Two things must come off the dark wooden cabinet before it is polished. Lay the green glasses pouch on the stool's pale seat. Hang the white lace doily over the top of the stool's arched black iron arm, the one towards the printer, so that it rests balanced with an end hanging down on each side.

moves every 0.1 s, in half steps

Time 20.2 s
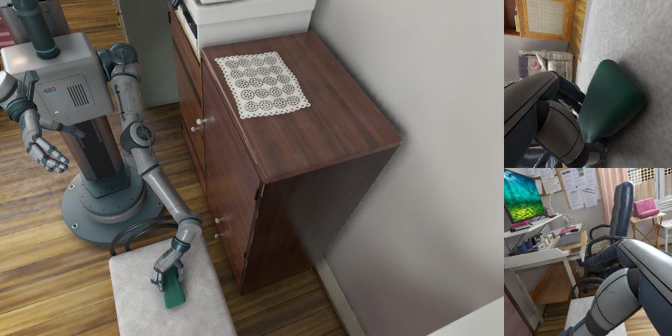C553 R404674387583555492504480402093t515490622i521603619m504605623r487605619l472601598e279659394 L457800343521576438594503535050t516485622i521419623m504421623r488425620l472424607e426718434

L503508501e502514508
L498512501e507512508
L502510499e510510506
L500510500e511510507
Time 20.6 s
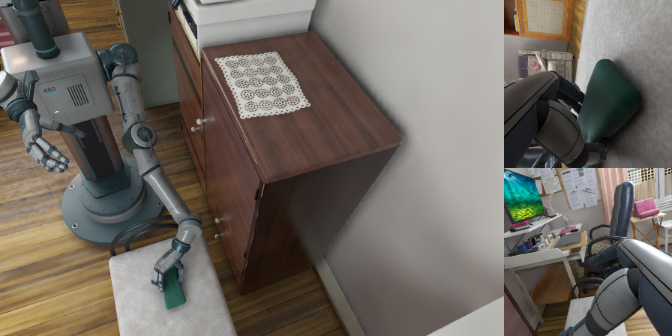C553 R404674387583555492504480402093t515490622i521603619m504605623r487605619l472601598e279659394 L457802343521576438594503535050t516485622i521419623m504421623r488425620l472424607e427720436

L501512502e512510509
L501512502
R500500500 L500498500
hold
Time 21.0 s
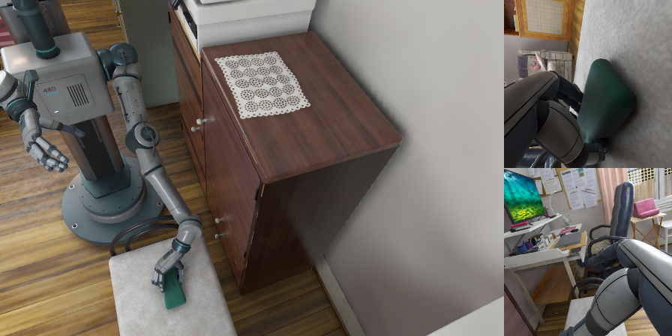C553 R404674387583555492504480402093t515490622i521603619m504605623r487605619l472601598e279659394 L458803344521576438594503535050t514485622i520419623m504420623r488425620l472424607e428721437

hold
hold
hold
hold
Ll501502501
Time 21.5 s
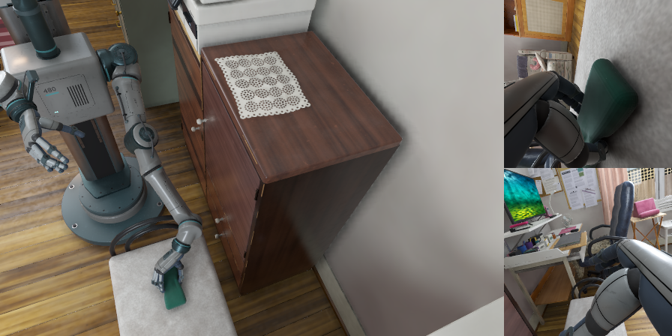C553 R404674387583555492504480402093t515490622i521603619m504605623r487605619l472601598e279659394 L457803343521576438594503535050t515485622i521419623m504420623r488425620l472424607e428721436

Lt500502500i500498500m500498500r500496500l501498500
Lt500508501i500492500m500491500r500487500l500489498
Lt500512500i500489499m500488500r500483500l500486497
Lt500510500m500490500r500486500
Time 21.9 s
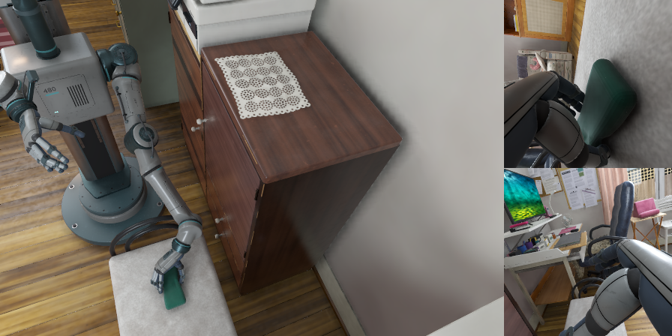C553 R404674387583555492504480402093t515490622i521603619m504605623r487605619l472601598e279659394 L458803343521576438594503535066t515492623i521411623m504412623r488413620l473415605e428721436

Ll499492497
hold
hold
hold
hold
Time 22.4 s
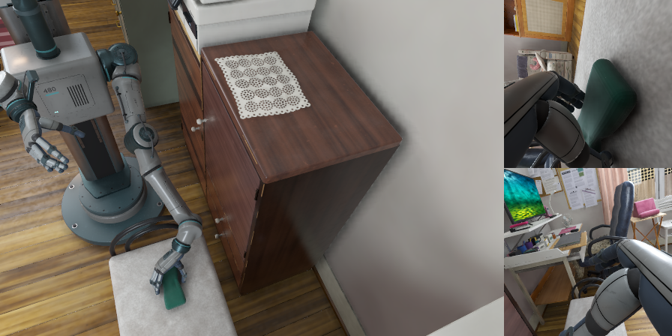C553 R404674387583555492504480402093t515490622i521603619m504605623r487605619l472601598e279659394 L458803343521576438594503535075t515498622i521407622m504407623r488406620l472407603e428721436

R500498500 L500498500
R500490500e500490500 L500492500e501492502
R500480500e500478500 L500480500e504482502
R500470500e500468500 L501470502e504472502
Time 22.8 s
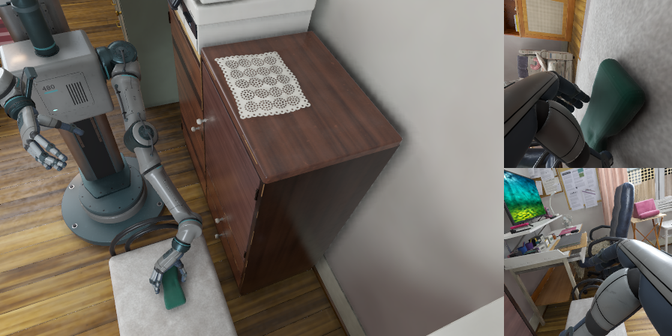C553 R404671387583555492504480402093t515490622i521603619m504605623r487605619l472601598e279657394 L458800343521576438594502535075t515498622i521407622m504407623r488406620l472407603e428719437

R500464500e500462500 L498462501e500462500
R500454500e500456500 L498454501e495454496
R500448500e501454502 L500446500e490448492
R500448500e501456502 L500448500e491448493
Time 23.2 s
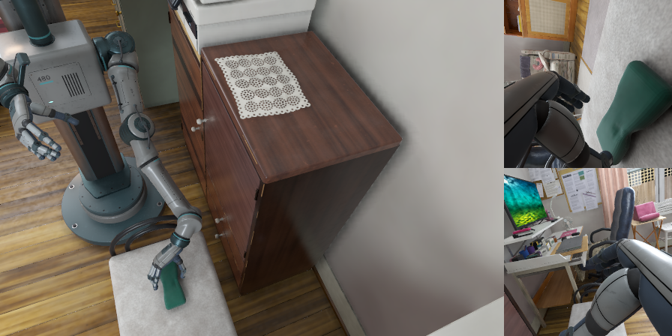C553 R404660387583555492504480402093t515490622i521603619m504605623r487605619l472601598e279647394 L458789343521576438594503535075t515498622i521407622m504407623r488406620l472407603e427709436

R500452500e501456502 L499452498e495452496
R500460500e500460500 L500460500e500460500
R500460500e500460500 L500460500e500460500
R500462500e500460500 L500462500e503462501
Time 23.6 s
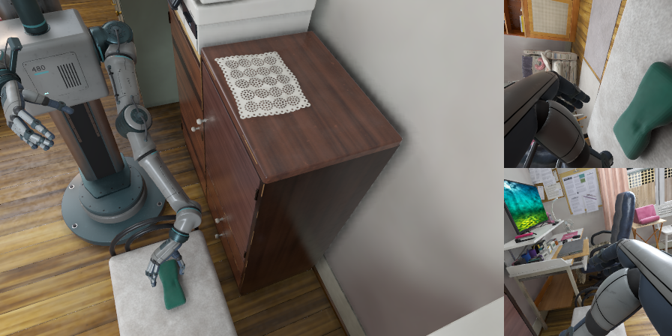C553 R404651387583555492504480402093t515490622i521603619m504605623r487605619l472601598e279638394 L458780343521576438594503535075t515498622i521407622m504407623r488406620l472407603e426699435

R500460500e500460500 L500460500e500460500
R500460500e500460500 L500462500e500462500
R500462500e500460500 L500462500e501462502
R500460500e500460500 L500460500e500460500
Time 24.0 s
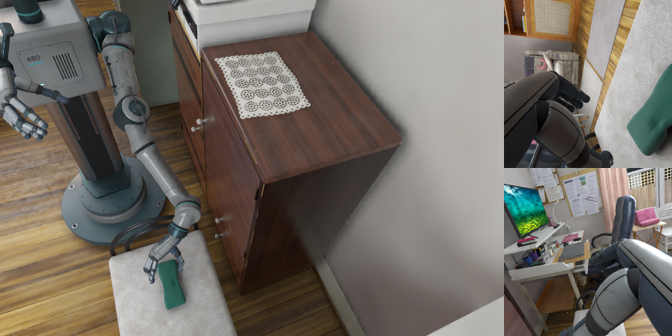C553 R404643387583555492504480402093t515490622i521603619m504605623r487605619l472601598e279630395 L458772343521576438594503535075t515498622i521407622m504407623r488406620l472407603e427691435

R500460500e500460500 L500460500e500460500
R500460500e500460500 L498460501e500460500
R500460500e500458500 L500460500e501458502
R500458500e500458500 L500458500e503458501
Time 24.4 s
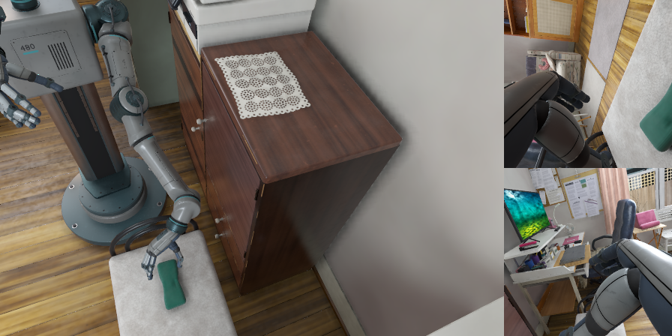C553 R404633387583555492504480402093t515490622i521603619m504605623r487605619l472601598e279621394 L457763343521576438594503535075t515498622i521407622m504407623r488406620l472407603e427682435

R500458500e500458500 L500458500e500458500
R500460500e500460500 L500458500e500458500
R500460500e500460500 L500460500e501460502
R500458500e500458500 L500458500e501458502
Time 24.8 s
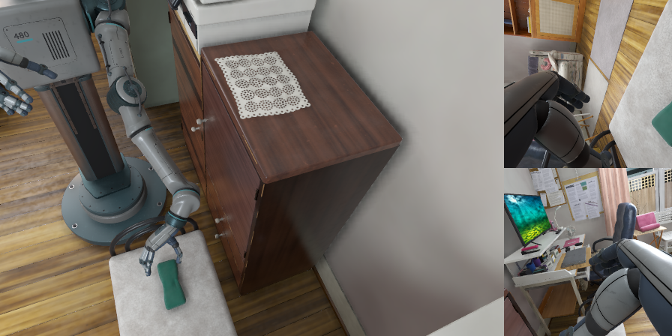C553 R404624387583555492504480402093t515490622i521603619m504605623r487605619l472601598e279612394 L458753343521576438594503535075t515498622i521407622m504407623r488406620l472407603e427673435

R500458500e500458500 L500460500e501460502
R500464500e500460500 L500464500e505464504
R500472500e501464497 L500472500e512472509
R500484500e501476497 L500484500e510482508
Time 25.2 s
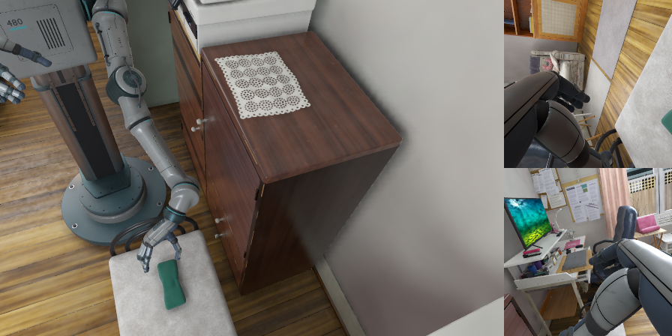C553 R404617387583555492504480402093t515490622i521603619m504605623r487605619l472601598e279603394 L457746343521576438594503535075t515498622i521407622m504407623r488406620l472407603e428665436

L501494502
hold
hold
hold
hold
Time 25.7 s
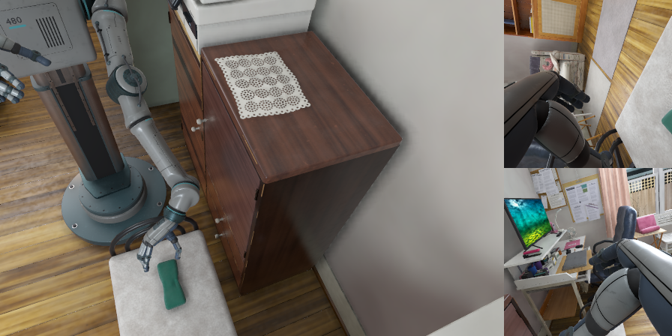C553 R404617387583555492504480402093t515490622i521603619m504605623r487605619l472601598e278602394 L457746344521576438594503535075t515498622i521407622m504407623r488406620l472407603e428664437

L502492503499496503500t500494500i500506501m500505500r500504500l500505502
L504484507497492507500i500511501m500511500r500510500l500509503
L505472516494484513500i500504501r500510500l500505502
L509460523490476518500i500504500m500505500r500503499l500503501e455450471
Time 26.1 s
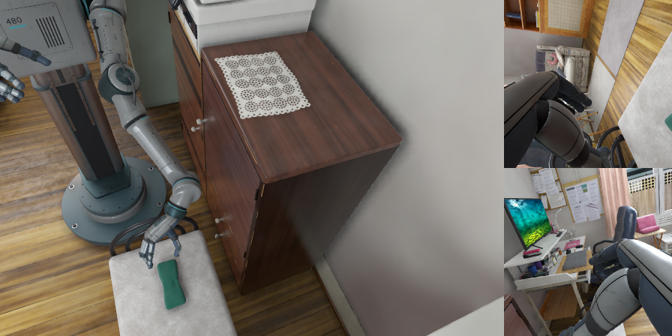C553 R404617387583555492504480402093t515490622i521603619m504605623r487605619l472601598e279602394 L458743345521575438591508541061t515492622i521415623m504417623r488415620l472414605e423660433

L509454527489472521500t500499500i500503500r500503499l500502501e469434472
L508454530490472522500t500498500i500503500r500502500e489426478
L508454530488472523500t500496500e496428486
L507454528488472523500t500497500i500499500m500501500e499436491
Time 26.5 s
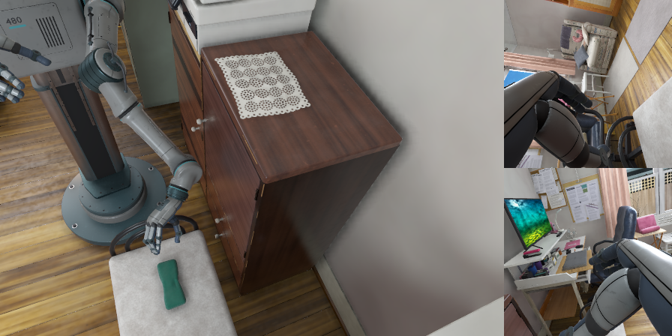C553 R404617387583555492504480402093t515490622i521603619m504605623r487605619l472601598e278602394 L460732351523573435577527557057t515490622i521418623m504418623r488417620l472416606e418645428

L510452529488472523500t500492499i500503500m500503499e507434496
Re498500501 L510452529490472522500t500497500i501500500m500501500e516432500
L510452529488472523500t500491499i500504500m500502500e527430507
L510452529488472523500t500502500i500499500m500498500e528432511
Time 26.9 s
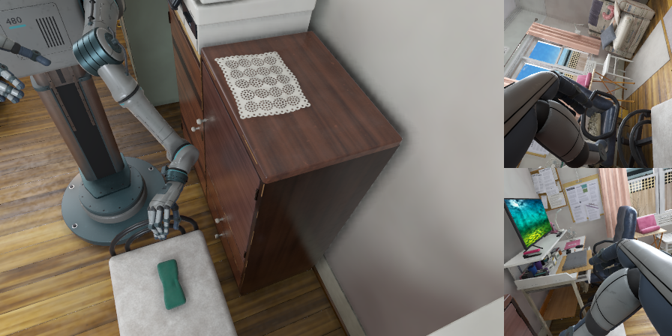C553 R404617387583555492504480402093t515490622i521603619m504605623r487605619l472601598e278602394 L462722358525571434558544569049t515483622i521419623m504419623r488418620l472416606e421630428

L510452529488472523500e534432517
L509454527489472521500e542434524
L509452527487472522500e540436528
L509452527488472523500e523448523
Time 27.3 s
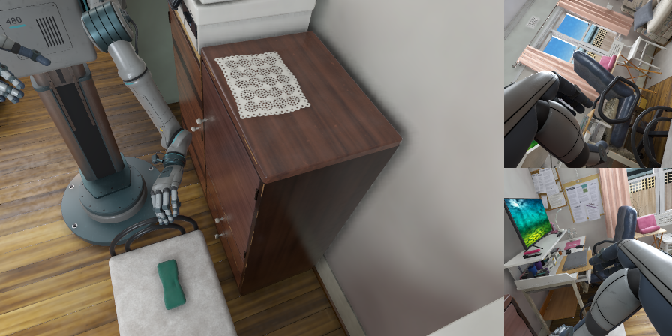C553 R404617387583555492504480402093t515490622i521603619m504605623r487605619l472601598e278602394 L464711364527569433533558574053t515486622i521418623m504418623r488418620l472416606e429616433

L509452527488472523500t500501500
L509452527488472523500
L510452529488472523500
L510452529487472522500
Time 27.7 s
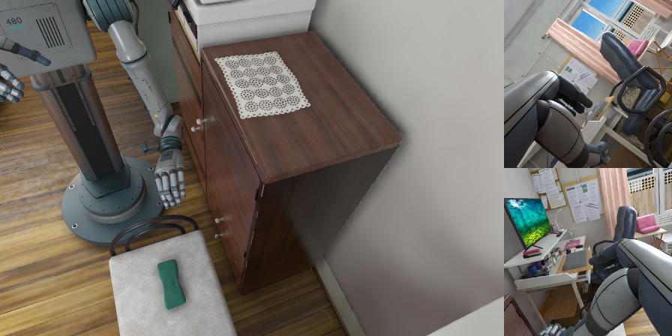C553 R404617387583555492504480402093t515490622i521603619m504605623r487605619l472601598e278602394 L466701370530568433506569573054t515487622i521418623m504418623r488418620l472416606e430606437

L509452527487470522500
L509454527487472522500
L509454527488472523500
L509452527488472523500
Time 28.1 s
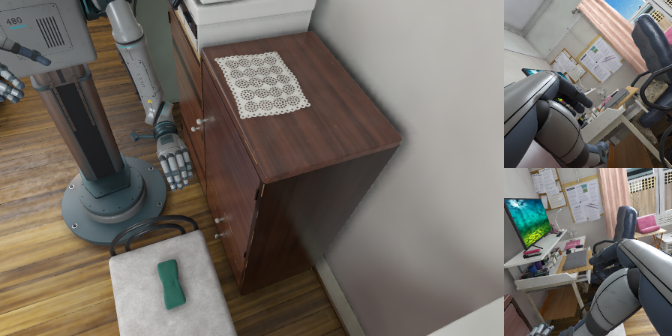C553 R404617387583555492504480402093t515490622i521603619m504605623r487605619l472601598e278602394 L468690376533567433478574564054t515487622i521418623m504418623r488418620l472416606e431596443

L509452527489472521500
L507452528487472522500
L507452528488470523500
L509452527488470523500
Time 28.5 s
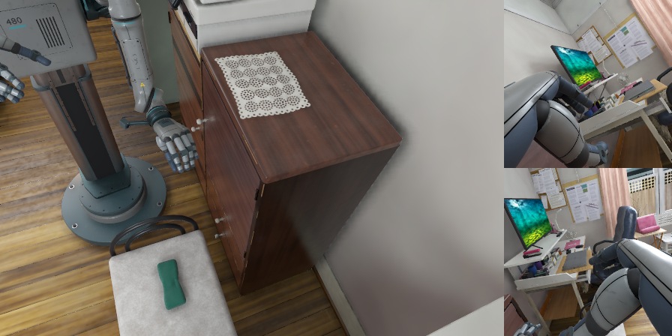C553 R404617387583555492504480402093t515490622i521603619m504605623r487605619l472601598e278602394 L470680382536567435453573550054t515487622i521418623m504418623r488418620l472416606e432587452

L509452527489472521500
L509452527489472521500
L509452527487472522500
L509452527488472523500
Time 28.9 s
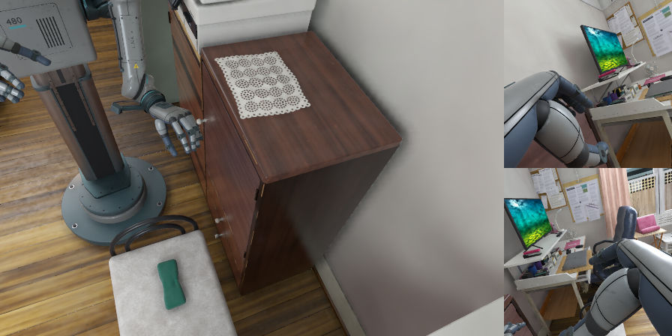C553 R404617387583555492504480402093t515490622i521603619m504605623r487605619l472601598e278602394 L472669388539567437433567530054t515487622i521418623m504418623r488418620l472416606e433578463

L509452527488472523500
L509450527487470522500
L509452527489470521500
L511452526490472522500
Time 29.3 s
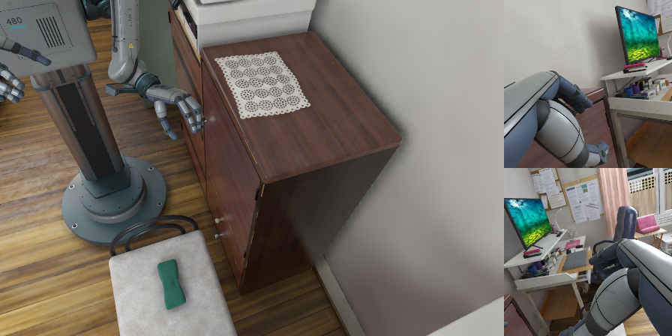C553 R404617387583555492504480402093t515490622i521603619m504605623r487605619l472601598e278602394 L474659394541568439418557508054t515487622i521418623m504418623r488418620l472416606e434572476

L515454526494474522500
L521458527498474520500
L524462525504476519500
R500500500 L529466522509478518500
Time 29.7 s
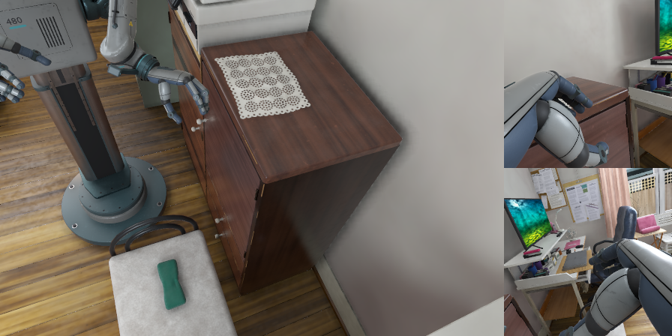C553 R404617387583555492504480402093t515490622i521603619m504605623r487605619l472601598e278602394 L478650400541574446410543491054t515487622i521418623m504418623r488418620l472416606e435570489

L535470519513482518500
L542472519517484518500e519504533
L546476519522488517500e524508525
L552480518526490517500e517508513
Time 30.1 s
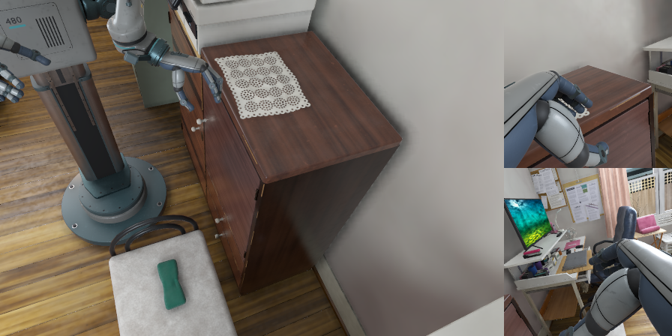C553 R404617387583555492504480402093t515490622i521603619m504605623r487605619l472601598e278602394 L486644405536585460407532484054t515487622i521418623m504418623r488418620l472416606e439570496

L556482516531492517500
L557484513534492517500
L557486513534492517500
L555488514533494516500
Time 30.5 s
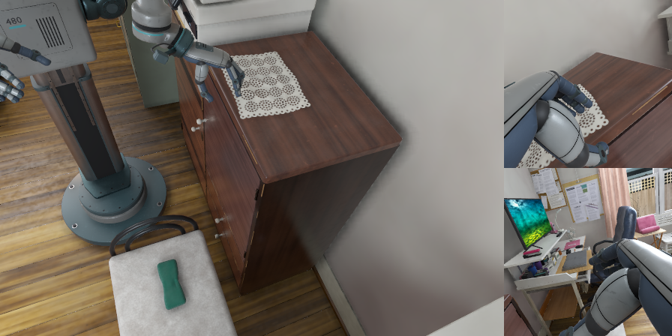C553 R404617387583555492504480402093t515490622i521603619m504605623r487605619l472601598e278602394 L498641409525595484404523485054t515487622i521418623m504418623r488418620l472416606e441572493

L534492510520496509500
hold
L500498500502500499500
hold
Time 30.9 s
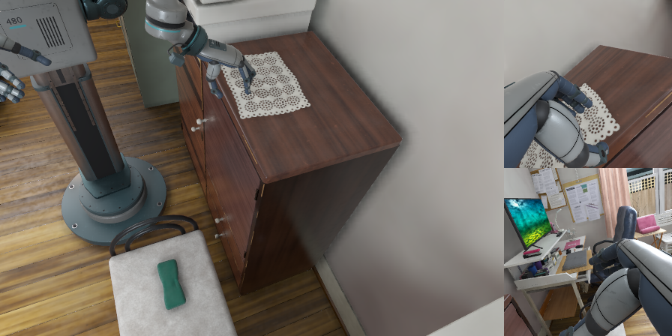C553 R404617387583555492504480402093t515490622i521603619m504605623r487605619l472601598e278602394 L503640411521597493403520485054t515487622i521418623m504417623r488418620l472416606e442573491

hold
hold
hold
L518498508510498506500
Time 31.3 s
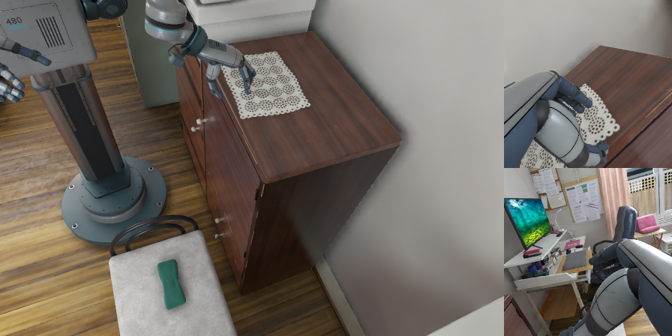C553 R404617387583555492504480402093t515490622i521603619m504605623r487605619l472601598e278602394 L503640411521597493403520485054t515487622i521418623m504417623r488418620l472416606e442573490

L536498514520496509500
L536498509518496510500
L522498506511498507500
L509498504
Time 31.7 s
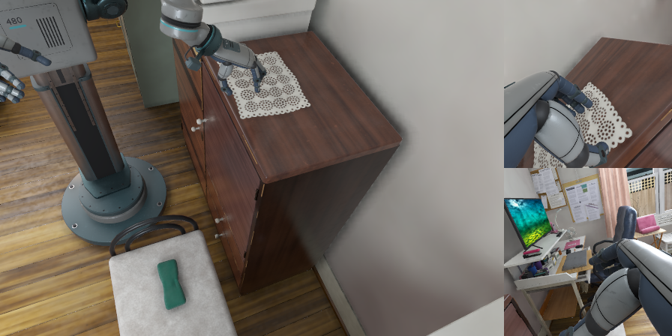C553 R404617387583555492504480402093t515490622i521603619m504605623r487605619l472601598e278602394 L509639413515599505402515485054t515487622i521418623m504417623r488418620l472416606e444574486

hold
hold
hold
L502506499500500504500
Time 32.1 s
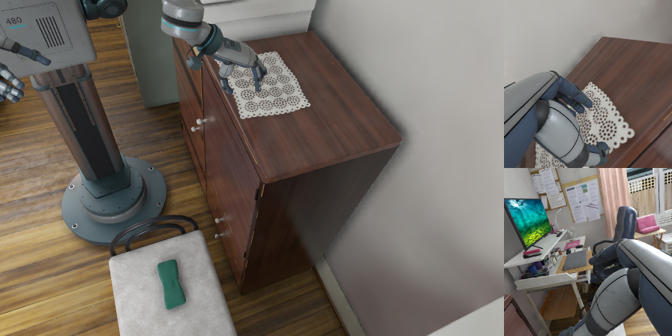C553 R404617387583555492504480402093t515490622i521603619m504605623r487605619l472601598e278602394 L509639414515599506402516485054t515487622i521418623m504417623r488418620l472416606e444575486

L502516499497500511500
L504530500496498521500
L507540500496498528500
L506546499495500526500
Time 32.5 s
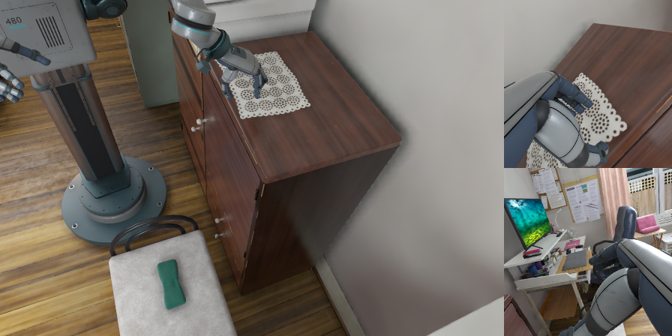C553 R404617387583555492504480402093t515490622i521603619m504605623r487605619l472601598e278602394 L509645413501600504401501484054t515487622i521418623m504417623r488418620l472416606e449578486

L503544498496500521500
L502534499
L498524501499500503500
L498514501
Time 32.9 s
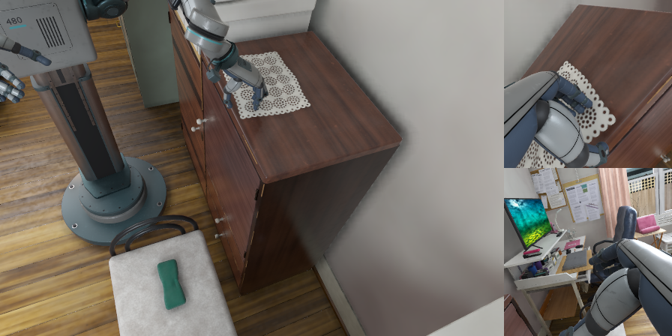C553 R404617387583555492504480402093t515490622i521603619m504605623r487605619l472601598e278602394 L510653413491600502402492484054t515487622i521418623m504417623r488418620l472416606e453582486

hold
hold
hold
hold
L500502500
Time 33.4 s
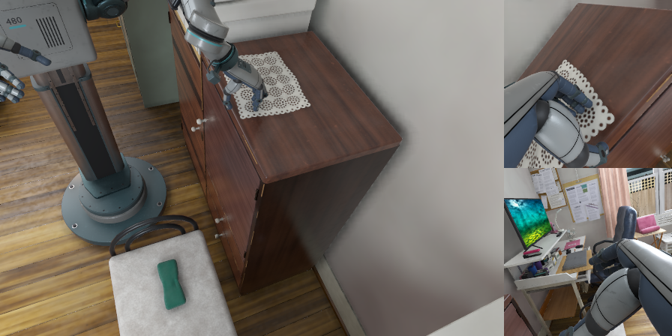C553 R404617387583555492504480402093t515490622i521603619m504605623r487605619l472601598e278602394 L510654413491600502402492484054t515487622i521418623m504417623r488418620l472416606e454582486

L500508500
L500512500
L500512500
L500510500
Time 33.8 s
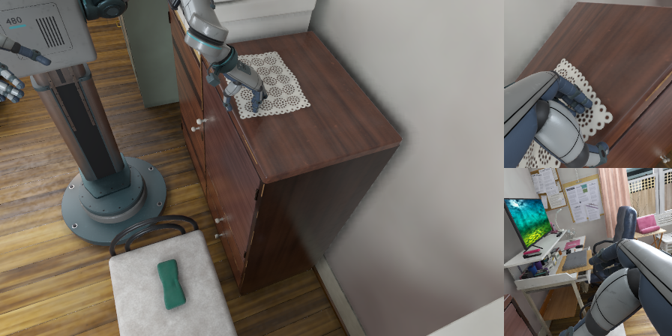C553 R404617387583555492504480402093t515490622i521603619m504605623r487605619l472601598e278602394 L510655413492600502402492484054t515487622i521418623m504418623r488418620l472416606e454582486

L500500500
hold
hold
hold
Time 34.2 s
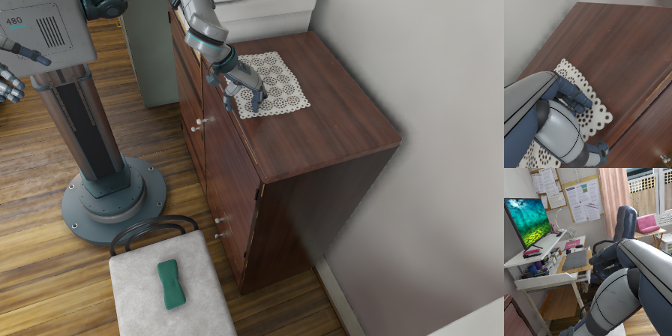C553 R404617387583555492504480402093t515490622i521603619m504605623r487605619l472601598e278602394 L510655413491600502402492484054t515487622i521418623m504418623r488418620l472416606e454582486

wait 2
L500504500
L499506498
L493506497
L487506494m500501500
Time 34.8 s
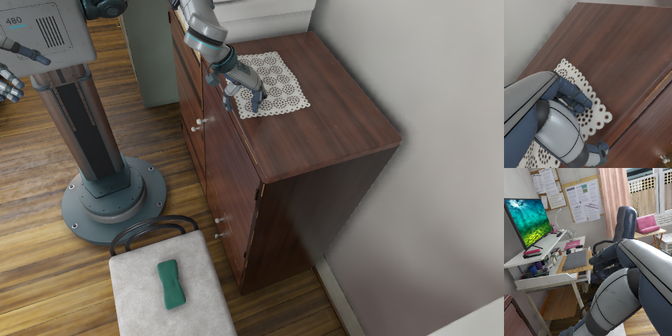C553 R404617387583555492504480402093t515490622i521603619m504605623r487605619l472601598e278602394 L509655413492600502402492484054t515487622i521418623m504417623r488418620l472416606e454582486

L479506489
L475506485
L471506482
L470506485m500502501
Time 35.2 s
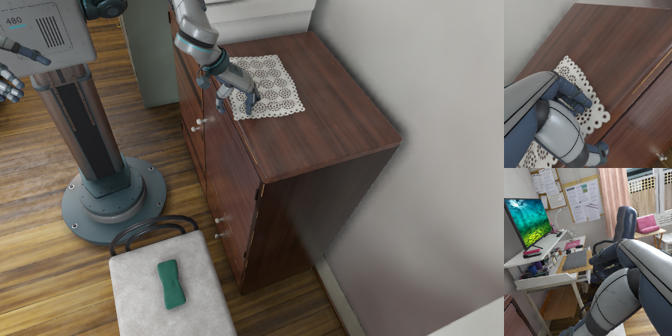C553 R404617387583555492504480402093t515490622i521603619m504605623r487605619l472601598e278602394 L504655410492600502402493484054t515487622i521418623m504417623r488418620l472416606e452581484

L477506488i501501499
L480506491
hold
Li500499500
